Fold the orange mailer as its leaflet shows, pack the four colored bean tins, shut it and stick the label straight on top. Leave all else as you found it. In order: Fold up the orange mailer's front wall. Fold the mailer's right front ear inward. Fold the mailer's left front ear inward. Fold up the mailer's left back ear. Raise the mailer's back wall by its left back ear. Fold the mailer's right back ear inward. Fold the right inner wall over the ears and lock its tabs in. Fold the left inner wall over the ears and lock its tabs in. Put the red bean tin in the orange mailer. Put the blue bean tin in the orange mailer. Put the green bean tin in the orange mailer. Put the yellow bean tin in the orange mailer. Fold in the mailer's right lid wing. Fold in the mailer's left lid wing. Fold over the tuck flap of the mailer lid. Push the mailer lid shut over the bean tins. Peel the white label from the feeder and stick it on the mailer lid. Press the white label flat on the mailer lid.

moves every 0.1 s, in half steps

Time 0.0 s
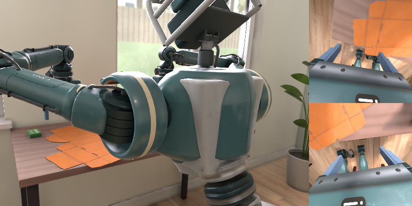C512 R514558496500600500578500562110e586513514 L423561460500600500579499562110e410516385

hold
R500496500 L500496500
R500484500e500484500 L500484500e500484500
R500468500e500466500 L500468500e500466500
R500454500e500456500 L500454500e500456500
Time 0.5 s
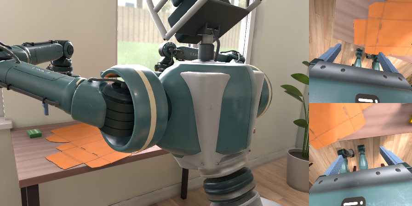C512 R514553496500600500578500563110e586510514 L423556460500600500579499562110e410512385

R500448500e499454499 L500448500e501454501
R500454500e500458500 L500454500e501458501
R500458500e500460500 L500458500e500460500
R500462500e500460500 L500462500e500460500
R500462500e500462500 L500462500e500462500
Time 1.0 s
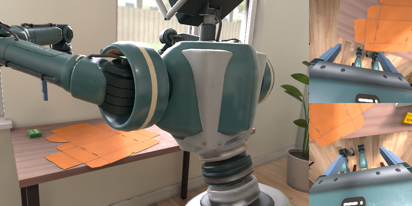C512 R514542496500600500578500563110e586498514 L423545460500600500579499562110e410501386

R500464500e500462500 L500464500e500462500
R500462500e500462500 L500462500e500462500
R500468500e501466501 L500468500e500466500
R500482500e501474501 L500482500e499474499
R500496500 L500496500
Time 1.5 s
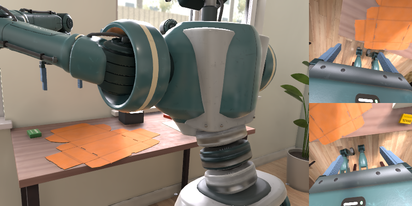C512 R514533496500600500578500563110e586488514 L423536460500600500579499562110e410491386

hold
hold
hold
hold
B501498502
B504492508
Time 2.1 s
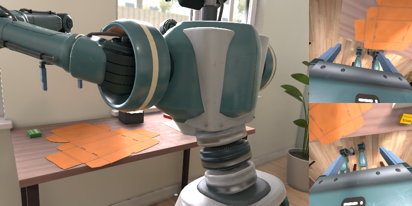C512 R514533496500600500578500563110e586488514 L423536460500600501579499562110e410491386

B509485517
B514478525
B517473531
B519470534
B519470533
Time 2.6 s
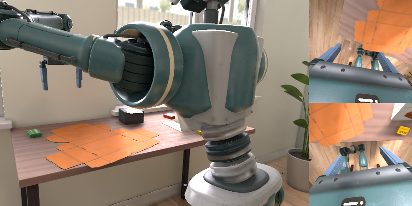C512 R509533508500600500571500570110e579488532 L422536462500600501572499569110e416491387

B517472531
B514477526
B511483520
B506490511
hold
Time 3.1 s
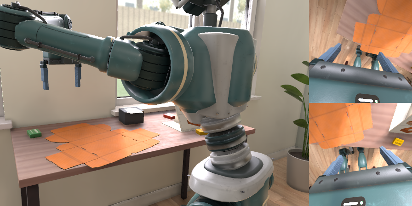C512 R503533518500600500565500576110e571488548 L420536465500600500566499575110e422491389

hold
hold
hold
hold
hold
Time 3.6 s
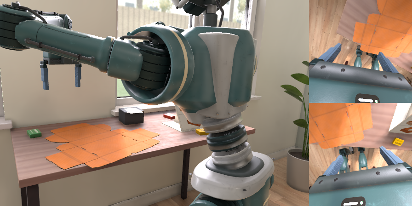C512 R504533517500600500565500576110e571488548 L421536464500600501566499575110e422491389

hold
R497514490500514500460 L504514512
R495530479500530497460 L511532524499500498500
R491542472500542497460 L515546536498500497500
R488548467500550497460 L517554542498500497500
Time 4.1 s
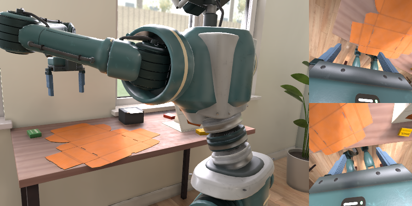C512 R502540512502600500582498558085e568489548 L423544471502600499566499575110e422493394

R488552464500554497460 L519556546496500498500
R488554464499554498460 L517556547496500498500
R491554464499554498460e466504495 L517556547498500497500
R490552463500554497460 L519558546498500497500
R488552464500554497460 L519556546498500497500e513522555
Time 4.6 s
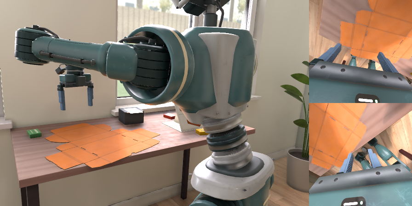C512 R499555502505600499599495509040e558491547 L429560483505600496566500575110e423501409

R488554464500556497460 L520556547498500497500e517520552
R488552464500556497464 L519558546498500497500
R491550464500554497500 L517560542498500497500
R492546469499554498500 L514562539498500497500
R491546472499554498500 L513566535498500497500
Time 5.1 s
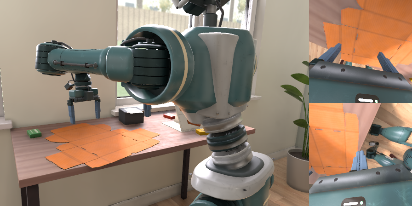C512 R497568494506600496593493463000e547496545 L433575494508599493566500575110e429509423

R491552474500554497500 L510570527
R492562476500548497500 L507572520
R491584477500528500500e463538487 L504572515
R493602480500510500500e462550486 L503572510
R496592488 L501560504
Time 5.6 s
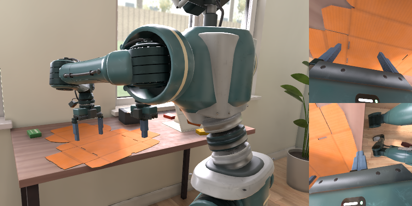C512 R495591487507600494575491435000e537506542 L435596500509599492566500576110e435521431

R499568496 L500544500
R500544500 L500530500
R501528502 L500526500
R498522501 L500524500
R498520501 L500520500
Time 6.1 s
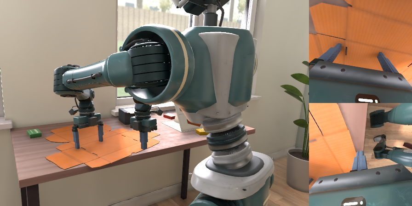C512 R494601486507600494575491435000e535514541 L435603500509599493566499575110e437526432

R500512500 L499518498
hold
hold
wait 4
R497500502
hold
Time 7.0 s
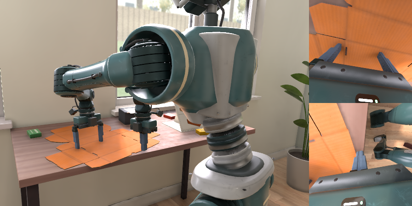C512 R494602486507600494575491435000e535515541 L435604500509599493566499575110e437526432

hold
hold
R500508497 L499526498e506506508
R502516493 L499534498
R500518497 L499536498
R495516506
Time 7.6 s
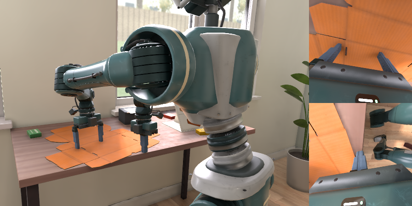C512 R495604485506600495575492435000e534516541 L435604500509599493566499575110e437525433

R485514514
R478514521
R475512523
R477510522
R481504519
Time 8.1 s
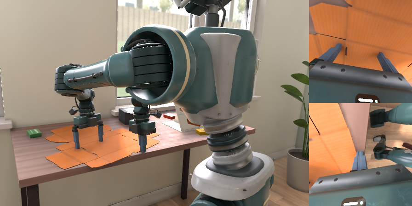C512 R494604486508599493576490435000e534517540 L435604500509599494566499575110e437525433

R485500516
R487490512
R487482510502502503500
R486476511504502505500
R482474513503500508500
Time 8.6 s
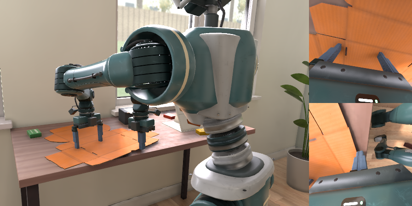C512 R492601488507600495575491435000e535515541 L435604501508599494565499576110e437525433

R476470515502500509500
R473468517500502513500
R468470524496502518500e529480516
R461472529492502523500e540482520
R455474533486502525500e544488519
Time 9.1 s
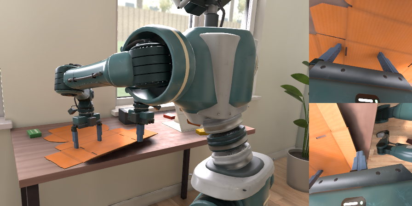C512 R489594491497600491576496435000e541510544 L434604501507600495564499577110e437525433

R452480536483502525500e550500520
R447492542483502525500
R447506542482502523500
R451520541481502522500
R461516534481500519500
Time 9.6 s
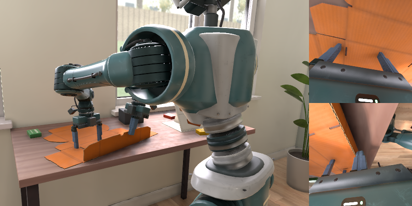C512 R478591500478594474576499435000e552514548 L434604501507600495564499577110e437525433

R468518531490500513500
R471522529495502506500
R479526523
R489522516
R504506502
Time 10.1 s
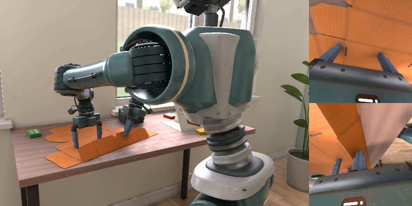C512 R472595505472590468575500434000e553518548 L434604501507600495564499577110e437525433

R520488490
R544484482504500489500
R564490485511500484500e515464506
R572506504521500502500e539466509
R572522524529502523500e580488513
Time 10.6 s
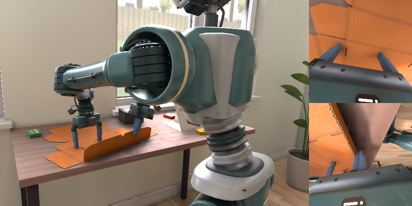C512 R485592502475594477575504434000e559512550 L434604501507600495564499577110e437525433

R573528531529500533500e600514508
R569528546524498529500e612522499
R565528564519500523500e618516492
R544522552514500515500
R521514532509500508500
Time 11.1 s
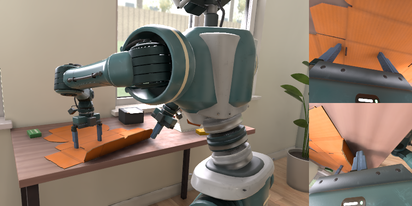C512 R503599514452588496570535438000e587516549 L434604501507600495564499577110e437525433

R505508514
R499504506
R497502502500500500500
hold
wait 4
R498504501
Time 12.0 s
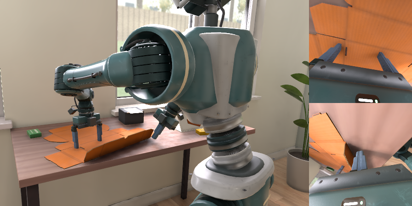C512 R504600516451587498570538439000e589516549 L434604501507600495564499577110e437525433

hold
hold
hold
R483500520493498490540
R470496537486496481540
R468496534484498482540e463482507
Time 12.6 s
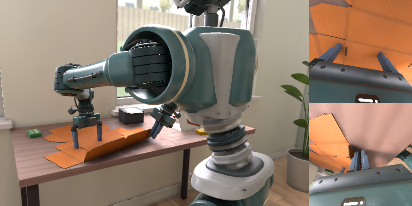C512 R502600518455589494572532438008e584513550 L434604501507600495564499577110e437525433

R473498520488500487540
R477500509491500492537
R474498505
R473498497502500503500
R472500489505500506500
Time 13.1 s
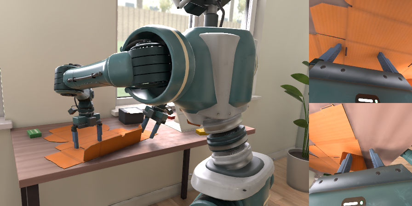C512 R495599522462592487575522437058e577512551 L434604501507600495564499577110e437525433

R473500480506500508500
R475502473506500505500
R479504471502500503500
R477504469500500500460
R480504473498500497460
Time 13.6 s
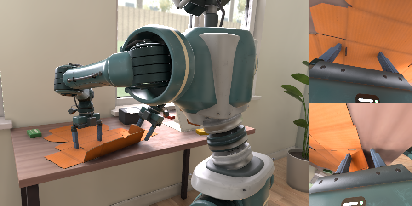C512 R488598514458590491573528438054e571515551 L434604501507600495564499576110e437525433

R481504477495500494460
R480504480490500490500e460494497
R478502484488500487500e458488497
R475500486488500487500e459490495
R472500483488500487500
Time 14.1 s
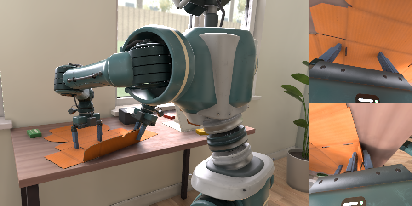C512 R483599509467593483575515436016e560514550 L434604501507600495565499576110e437525433

R472500479489500488500
R470502473490500490500
R466502468492500493500
R467502465495500494500
R468502464
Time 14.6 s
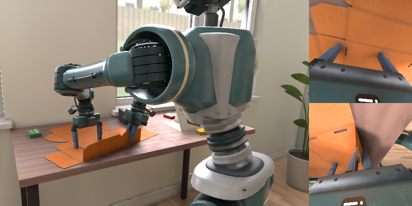C512 R475599501475594476576504435015e549515547 L434604501507600495565499576110e437525433

R476502468
R486502481
R494502495
hold
hold
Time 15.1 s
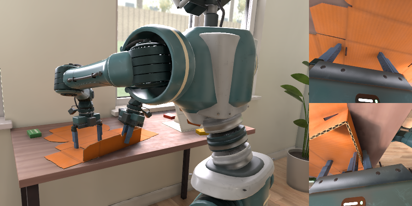C512 R472599496476594476576503435015e544516545 L434604501507600495565499576110e437525433

R498502501500500500485
R500502503
hold
hold
hold
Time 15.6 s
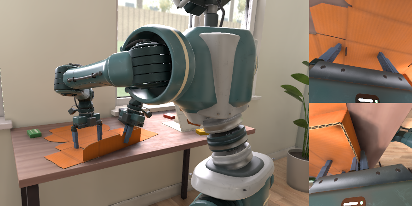C512 R473599496476594476576503436003e544516545 L434604501507600495565499576110e437525433

hold
L509514486
L506492481494502495460
R497504502 L489462461495502496460
R499504496 L471436444499500498460
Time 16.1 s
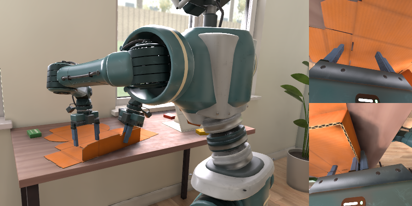C512 R472599496475594476576504435002e544516545 L432598495509599493565500576090e433523429

R500504487 L483440423509500496460
R501504484 L505456409518500491460e442468371
R501504482499500498500 L522464402523498491460e454472357
R500504483 L531470400526498491460
R500504487 L535474399527500490460
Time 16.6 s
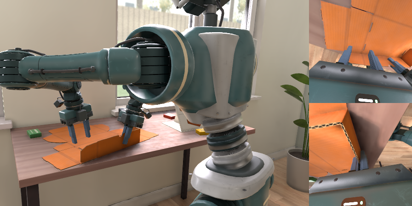C512 R472599492475594476576504435002e542516545 L435586469515598513564480574045e420515393

R501504492 L540478406528500487460
L559494419522498486460
L573516434518500487500
R502504499 L555550469510500490500e511518467
L522570506
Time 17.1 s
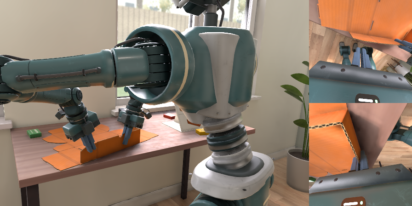C512 R472599492475594476576504435002e542516544 L449589453524593529561462570005e423517366

L483550525
L456518528
R500504500500502500500 L453502535
L463500545
L478500554
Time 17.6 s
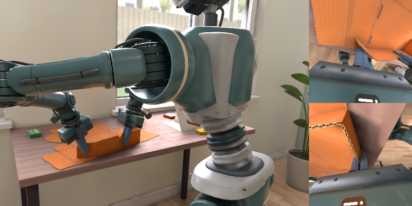C512 R472599492475594477575504434002e542516544 L440595463525593528561462570000e422521375

L492500556
L506500555
L519500549e498502551
L530500540e499500543
L535500531501500502500e501500534
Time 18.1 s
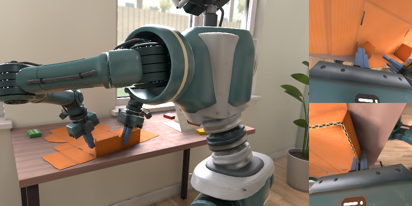C512 R472599492475594477575504434002e542516544 L445595476525593528561462570000e421522388

L540500520
L540500510
L537502503
L530502497
L524500495
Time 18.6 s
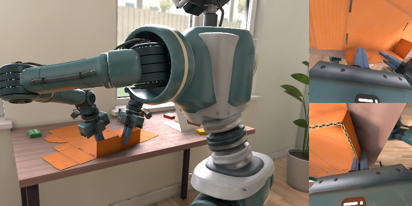C512 R472599492475594477575504434002e542516544 L453595478524593529561463570000e421523392

L515498496
L505482504
L491464512
L459452518497500500500
L428456521492498503500
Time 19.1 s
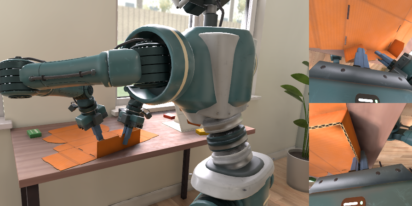C512 R472599491475594476575504434002e542516544 L449588481523593527561464571000e421520393

L412472518489494506500
L406494510486488508500e501482524
L403508507486484508500e502486526
L400512507486484508500
L399514505486482508500
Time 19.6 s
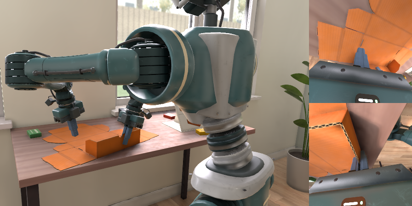C512 R472599491475594476575504434002e542516544 L425587483515597518554476580000e421516400

L402516503486484508500
L410526490489488506500
L422534478494490505500
L447534475
L469526478
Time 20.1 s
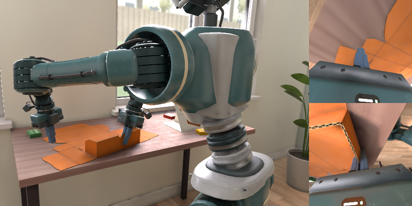C512 R472599491475594476575504434002e542516544 L402595479510599511546486587000e423520405

L486514485498500501500
L496506495
hold
hold
hold
R501498502498500501500 L495514506
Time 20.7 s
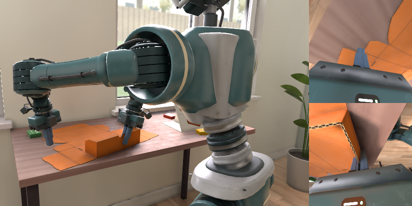C512 R472599491475594476575504434002e542516544 L401596478509599510546486588000e423521405

R501492502495500504500e512492506 L490528513
R500486503494500505500 L494530512
R501486502495500504500 L502524509
R502492499497500502500 L507516510501500502500
L512508513
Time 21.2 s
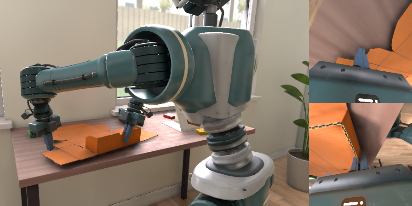C512 R472596492473592473575503434002e544515545 L401603481509599511546486587000e425525409

L514502515e502494513
L512498513
L507492510
L508488507
L508482507
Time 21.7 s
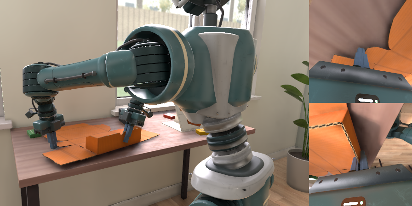C512 R473596492473593474575503434002e544515546 L403601483508599511546487588000e425523411

R496502498498498501500 L509478506
R496506498500498500500 L512478509
R495508496502498499500 L514480512
R493510498502498499500 L518482517
R495510496502498499500 L519484519
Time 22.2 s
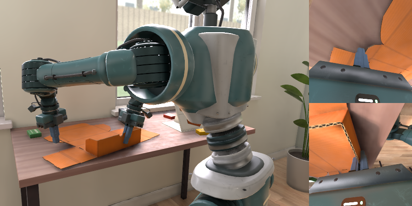C512 R473598492476594476575502434002e542515545 L405596486508599511546487588000e425520412

R496506498 L521484522
L525486524499506498500
L523484528501526502500
L523482531505544504500
L525488534510532497500
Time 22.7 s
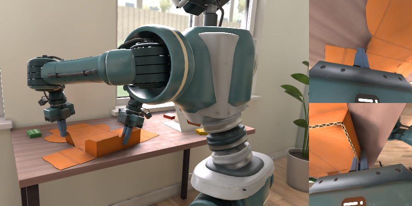C512 R472599492476594476575503434002e541515544 L411591493509599511562486578000e426519416

L528498534514510489500
L531512535519502486500e502518503
L531520535518500484500e505520504
L527528533513500488500
L524534529508500494500
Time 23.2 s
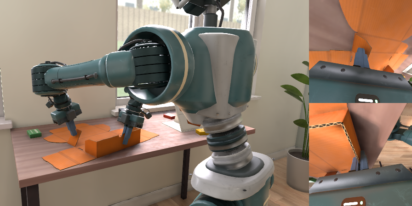C512 R472599492476594476575503434002e542516544 L419594502521595524563468571000e428524418

L519536523
L514536515502500499500
L507534510
L504524505
L500490503495500504500
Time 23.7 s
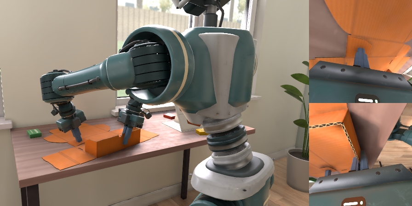C512 R472599492475594476575503434002e542516544 L422602506523594526562466570000e432529423

L501462502489500508533
L497432500485498514500
L488420494480498517500e498438517
L467428482474500519500e506440525
L451452471474500519500e508458524
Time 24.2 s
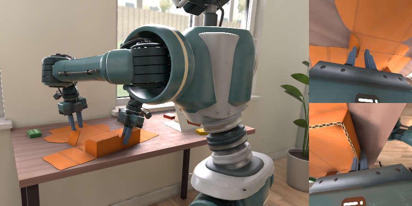C512 R472599492476594476576503435002e541515544 L420587505512598513565483574025e431517427

L451500471479500515500
L463544477487500510500
L480560487494500505500
L493552498497500502467
L501530502
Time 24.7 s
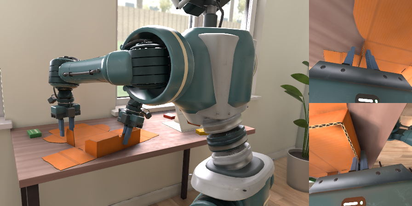C512 R472599492476594476576503435002e542516544 L411594499501600499566500575028e435520431

L502510503
L501502504
L502500503
L496500498
hold
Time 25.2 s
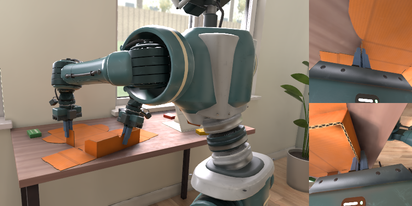C512 R472599492476594476576503435002e541516544 L412596500502600499566500575002e436521432

hold
L496500498504500505507
L498498497507500510500
L500494493515500521500
L504490489523500531500e456466431
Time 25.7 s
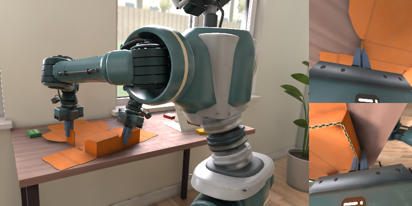C512 R472599492476594476576503435002e541516544 L413594500491599507566500575003e431519426

L506488485530500537500e459462428
L510488483535500541500e467464432
L518492477532502536500
L525496474523502528500
L533504471516502518500
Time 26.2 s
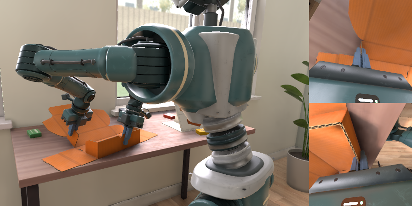C512 R473599491477594475577502436003e541515544 L417590495462586533565500576003e423511410

L537512470508502511500
L543522468504502505500
L548532467500504500500
L551544465498506497500
L549556466498506494507e501524494
